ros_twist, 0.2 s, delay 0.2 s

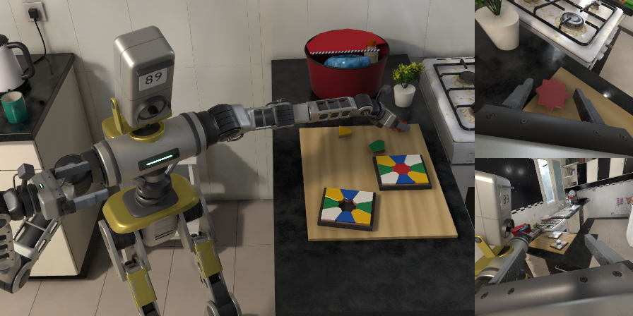R 334 -217 1314, -4 99 -9, 100 5 3, 110. L 30 920 859, 4 79 -61, 100 -5 0, 76. Base. Camera 1400 -375 2131, -72 34 -61, 47 88 -7

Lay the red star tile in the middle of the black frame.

right_twist: {linear: {x: 0.000, y: 0.000, z: 0.000}, angular: {x: 0.00, y: 0.00, z: 0.00}}
right_gripper: {position: 0.110}
left_twist: {linear: {x: 0.000, y: 0.000, z: 0.000}, angular: {x: 0.00, y: 0.00, z: 0.00}}
left_gripper: {position: 0.052}
cmd_vel: {linear: {x: 0.000, y: 0.000}, angular: {z: 0.00}}
